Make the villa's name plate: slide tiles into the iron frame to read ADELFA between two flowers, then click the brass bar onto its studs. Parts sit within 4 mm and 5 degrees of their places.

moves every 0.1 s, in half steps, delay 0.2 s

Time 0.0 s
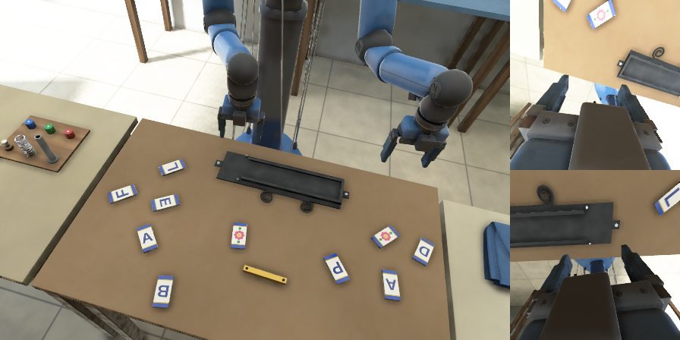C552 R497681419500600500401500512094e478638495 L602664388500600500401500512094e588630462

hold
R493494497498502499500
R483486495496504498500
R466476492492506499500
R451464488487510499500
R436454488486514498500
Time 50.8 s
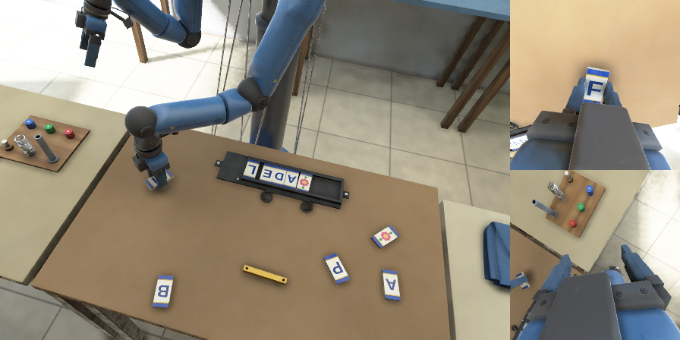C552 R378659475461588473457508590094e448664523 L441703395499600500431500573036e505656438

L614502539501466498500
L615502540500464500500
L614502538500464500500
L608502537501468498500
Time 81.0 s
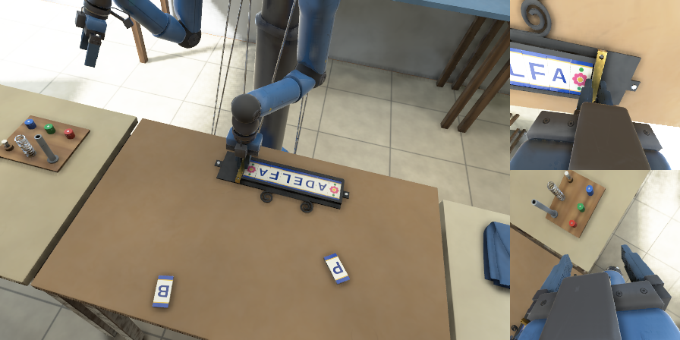C552 R378659475461588473457508590094e448664523 L499707413500600500403500525013e550663474

L500520500
L500522500
L502524501
hold
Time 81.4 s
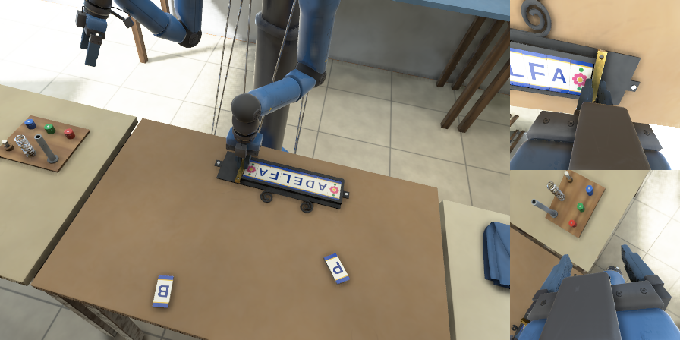C552 R379659476461588473457509590094e448664523 L499707413500600499403500525013e550663474

hold
L500516500
L500508500
L500502500
L500496500
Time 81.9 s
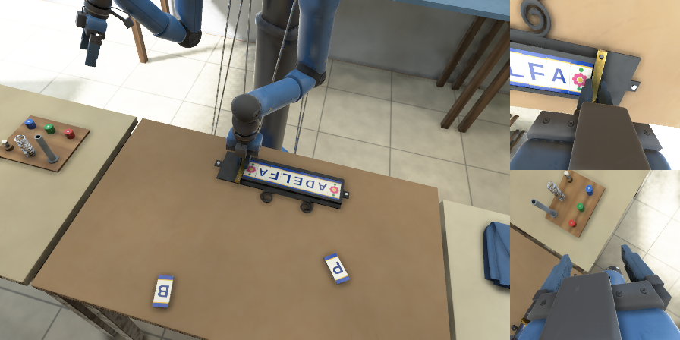C552 R378659476461588473457509590094e448665523 L499707413500600499403500525013e550663474

hold
hold
L500498500
L500500500501500498511
hold
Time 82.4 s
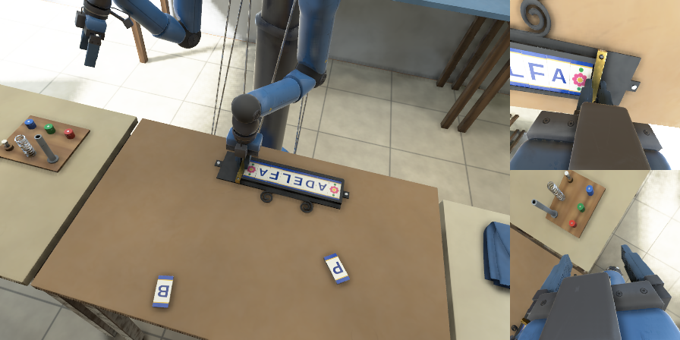C552 R378659475461588473457508590094e448665523 L499707413500600499403500525013e550663474

hold
hold
L500498500
L502480501
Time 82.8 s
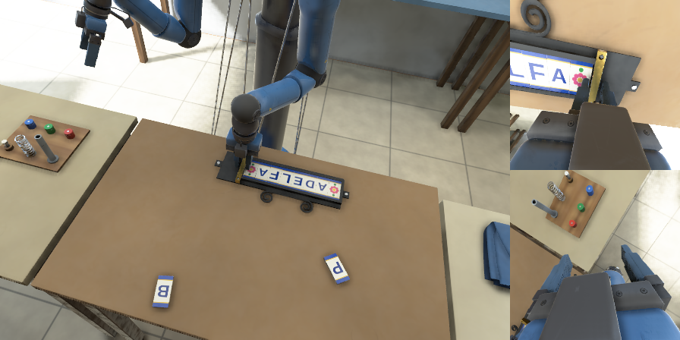C552 R378659475461588473457508590094e448664523 L499707413500600499403500525024e550663473

L498462499499500502516
L482458497493500510500
L461458490488500519540
L433446485485500524540
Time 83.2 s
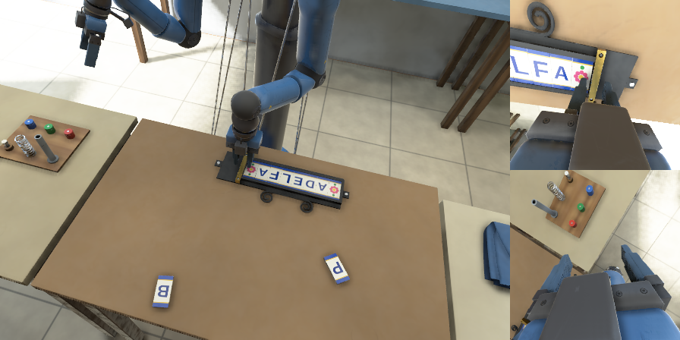C552 R378659475461588473457508590094e448664523 L499701413499600499403499525040e550663473

L409430479481500529540
L394422474480502531500
L387420474481502529500
L389424475483500525500
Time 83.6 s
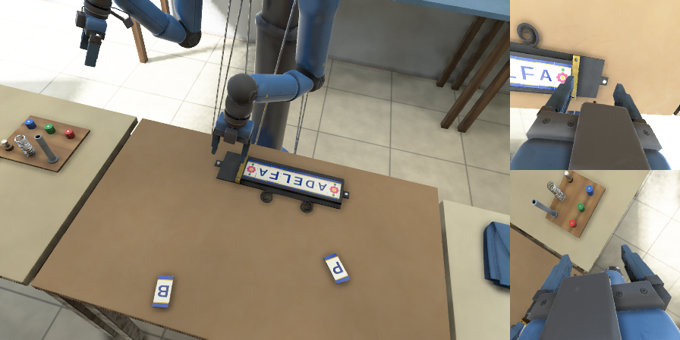C552 R378659475461588473457508590094e448664523 L485690410482598488404486526083e548664469

L402434480486500522500
L428450485491500516500
L455466489495500511500
L478482495498500506500
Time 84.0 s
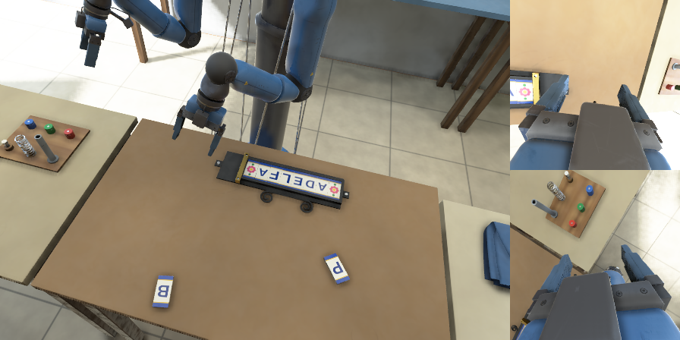C552 R378659475461588473457508590094e448664523 L462674405464590476409472529094e537665458

hold
hold
hold
hold
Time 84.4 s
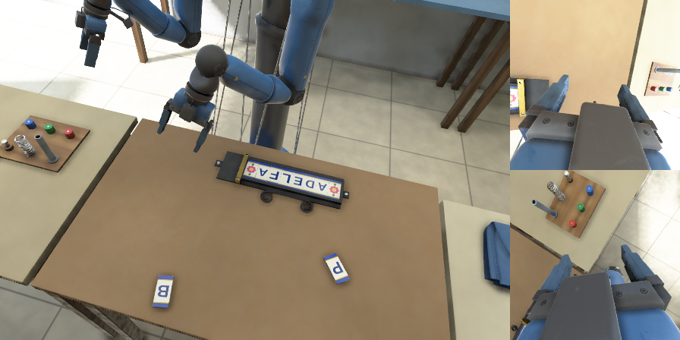C552 R378659475461588473457508590094e448664523 L456669403460588474410468530094e532665455

hold
hold
hold
hold
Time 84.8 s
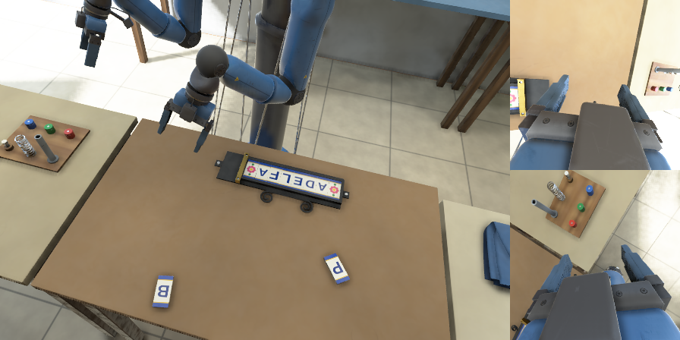C552 R378659475461588473457508590094e448664523 L456670403460588474410468530094e532665455

hold
hold
hold
hold
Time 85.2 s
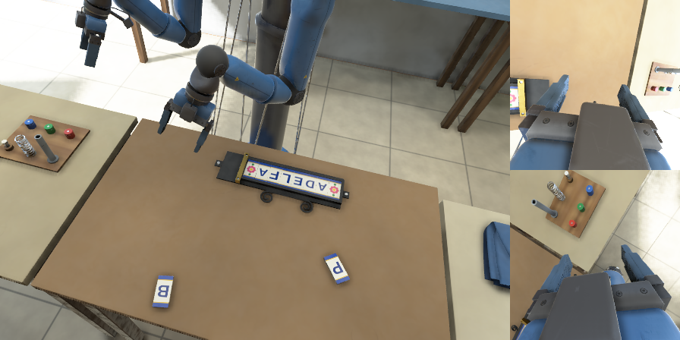C552 R378659475461588473457508590094e448664523 L456670403460588474410468530094e532665455

done
